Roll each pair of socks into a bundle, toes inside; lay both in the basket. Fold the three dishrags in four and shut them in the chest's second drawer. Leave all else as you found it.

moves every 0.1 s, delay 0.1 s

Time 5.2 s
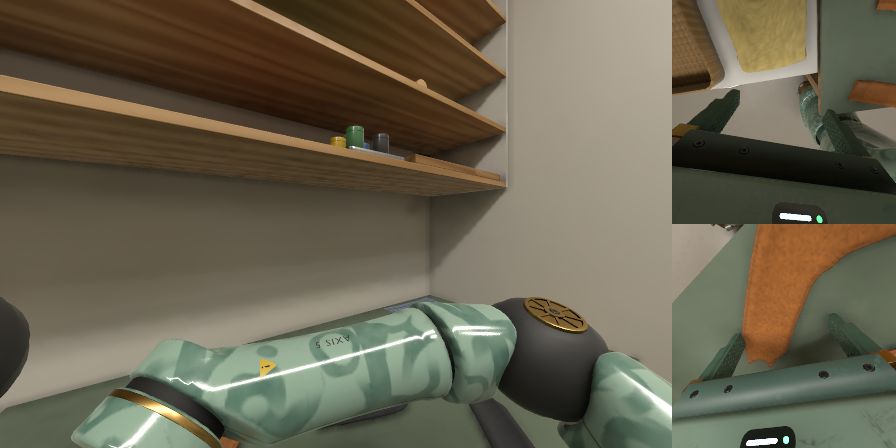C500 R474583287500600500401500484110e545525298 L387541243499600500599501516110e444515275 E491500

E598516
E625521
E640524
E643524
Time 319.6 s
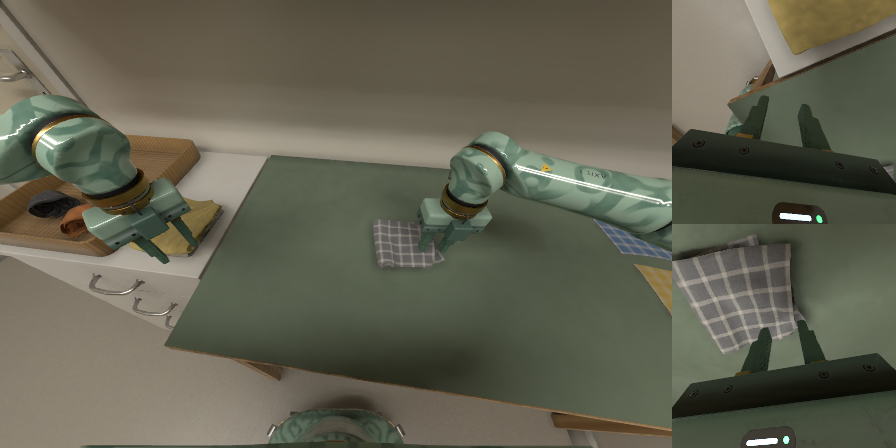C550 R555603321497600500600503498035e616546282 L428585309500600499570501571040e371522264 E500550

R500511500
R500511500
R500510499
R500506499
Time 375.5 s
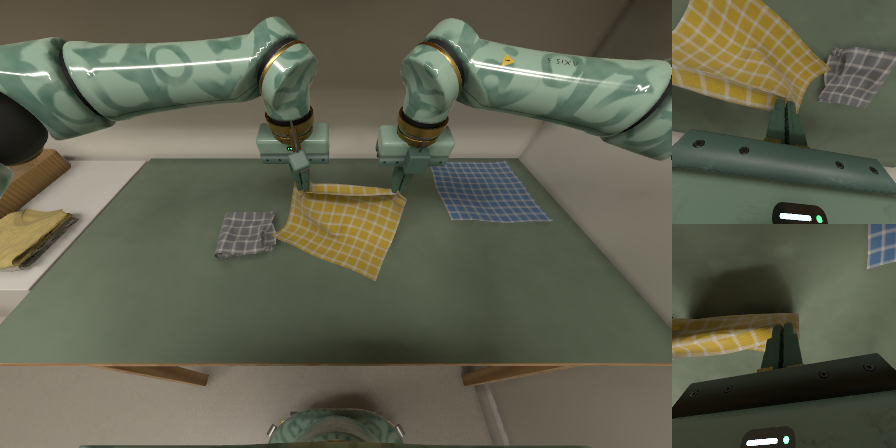C550 R533575340501599514600499499002e596523297 L484574341500599515400500501002e418519302 E500550

L500503503
R500499499
hold
hold
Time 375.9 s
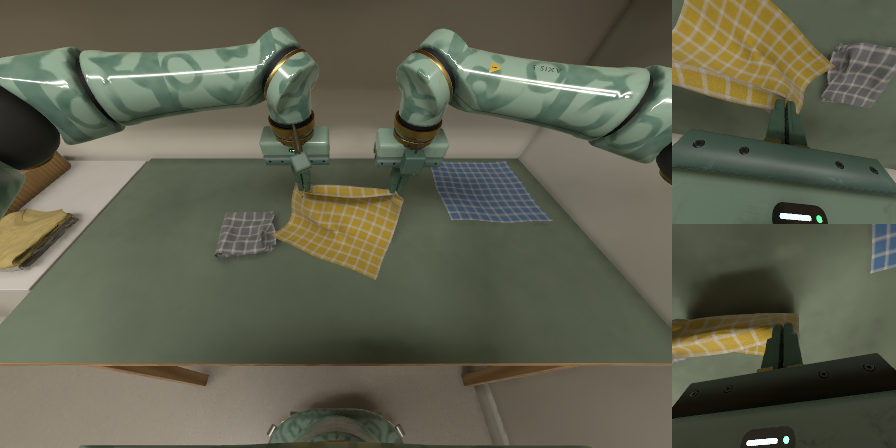C550 R533577342501599514600499499002e595525298 L485575343500599515400500501002e419521303 E500550

hold
hold
R501499503501502500500 L502500507500502500500
R503500508501505500500 L504502515500505499500
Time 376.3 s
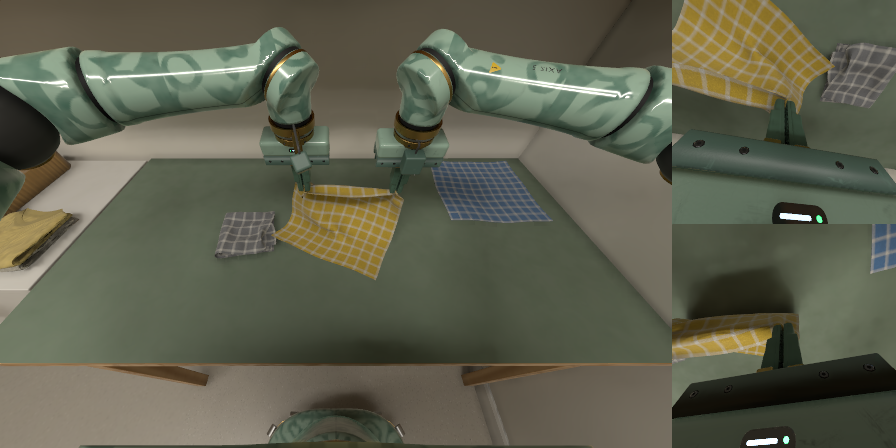C550 R533577342501599514600500499002e595525298 L485575343500599515400500501002e419521303 E500550

R503502510501506500500 L505503519501506499500
R503502510501506500500 L504502518501505500500
R503501509501506500500 L504501518502505500500
R504501509501506500500 L505502518502506500500
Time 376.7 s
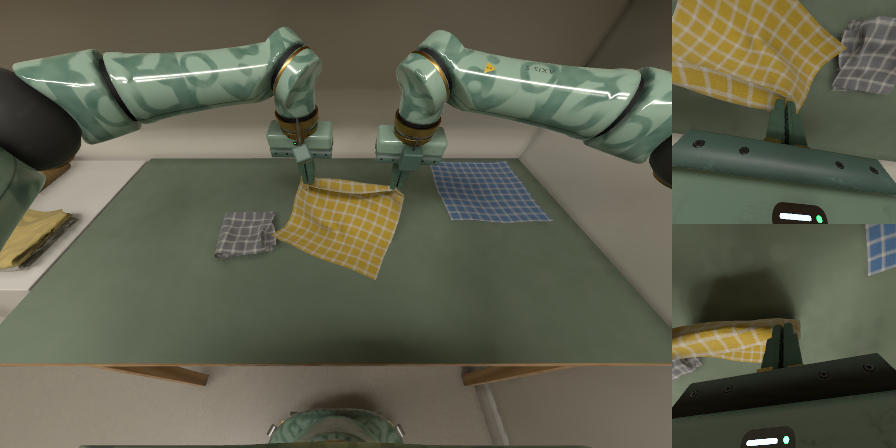C550 R534577346502599515600500490002e594525299 L486576351501599515400500509002e423522304 E500550

R503502509502505500500 L505502519501506500500
R503502510502505500500 L505502519501506499500
R503501510501506500500 L504502518502506499500
R504502509501506500500 L505502518502506500500
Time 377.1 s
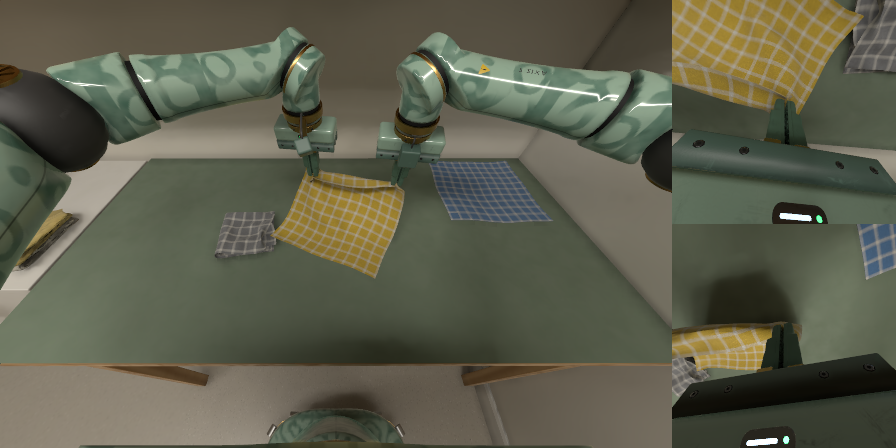C550 R536578350503599517598500482002e593526299 L489578359503599516402501518002e428523305 E500550

R505504508503506500500 L507504518503506500500
R507507508505506499500 L510507518504506499500
R508508508505506499500 L511508518505506498500
R508508509505507499500 L511508519505506498500
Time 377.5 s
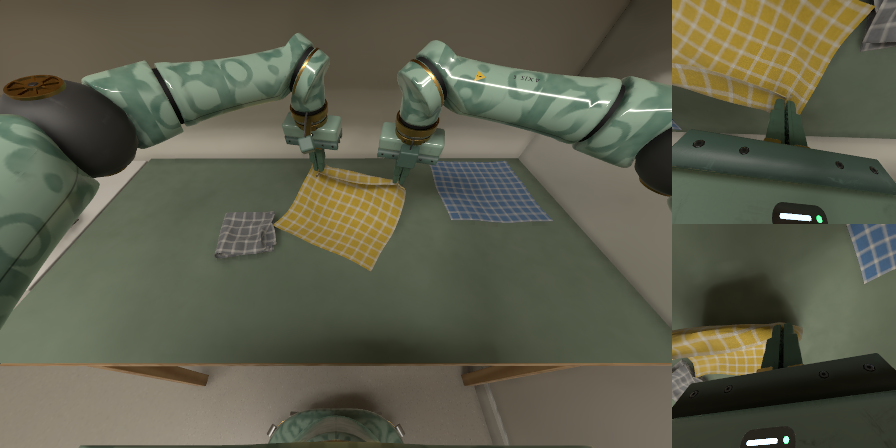C550 R538581354506598521596500474002e592527299 L492580367506598519404500526002e434525306 E500550

R509508509505507499500 L511508519505506498500
R509508508504506498500 L511508518506506499500
R508507509504504498500 L510508516505504499500
R507506510504503499500 L509507514504503499500
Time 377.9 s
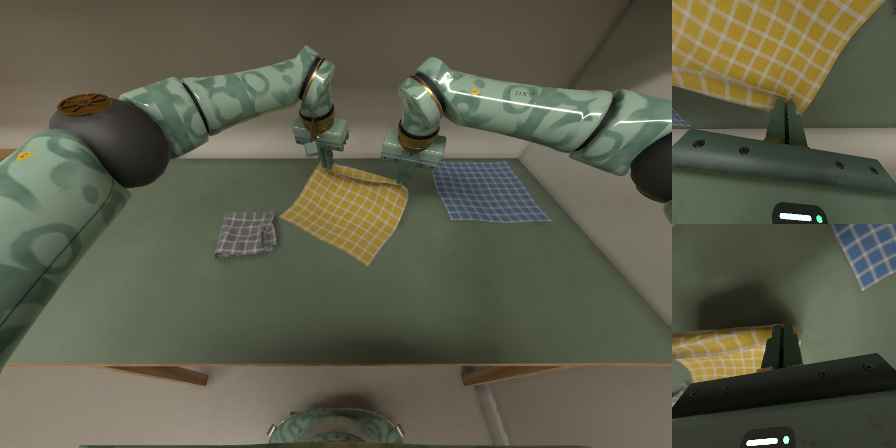C550 R542584358510596526594500465002e593529299 L497584374509596525406500535002e441529307 E500550

R508506510503502499500 L509507513503502498500
R508506510503502499500 L509506513504501499500
R507507511503501499500 L508506513504501499500
R507506510503501499500 L508506512503502499500
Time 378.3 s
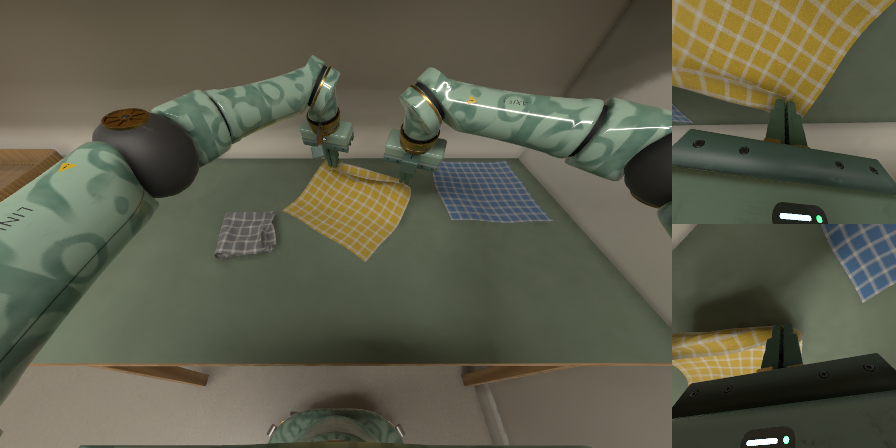C550 R545587362512595530593500462002e593531299 L500587380512595529407500537002e449533306 E500550

R505503506502501499500 L505504507502501499500
L502500502
hold
R499499499
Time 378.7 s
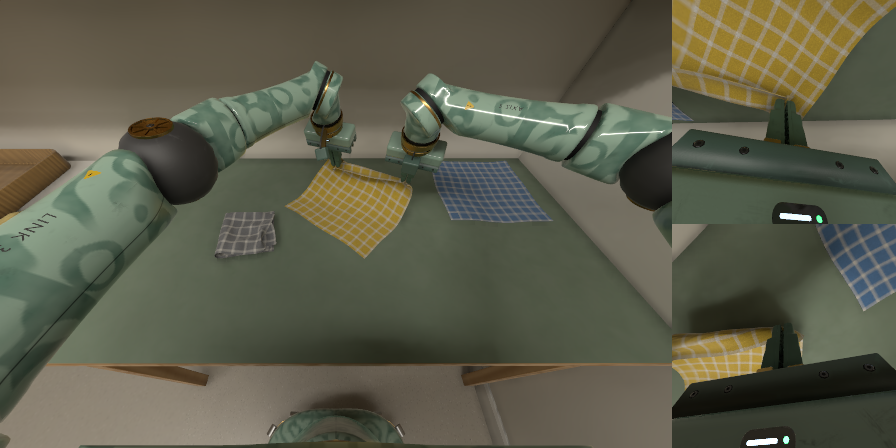C550 R547589365513594532592500461002e593533299 L502588383513594531407500538002e454535306 E500550

hold
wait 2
R493500495499504500500 L495499500500504500500
R485500490499507501500 L491499502499508500500
R480499488499508501500 L488500502499509500500
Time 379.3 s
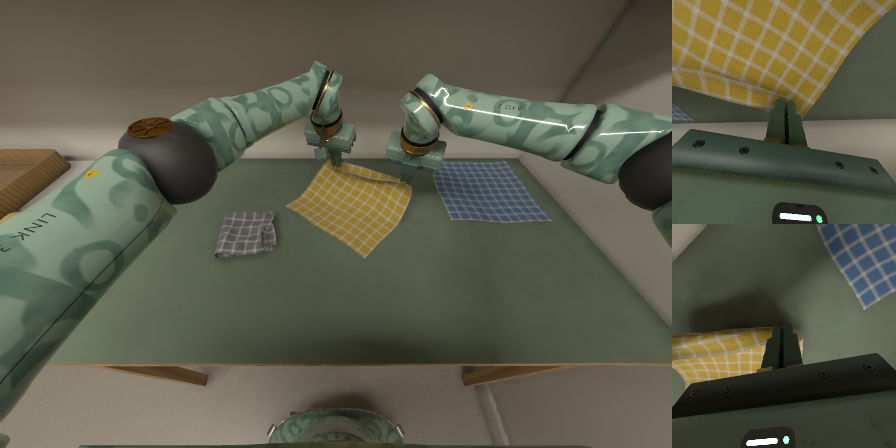C550 R546589364514594531591500460002e592533300 L501588383514594531408500540002e453535306 E500550

R481499488498509500500 L489500502499509501500
R482500489498509500500 L489499502499509501500
R482500488498508501500 L489499501499509501500
R484500485497507502500 L490500495497507502500
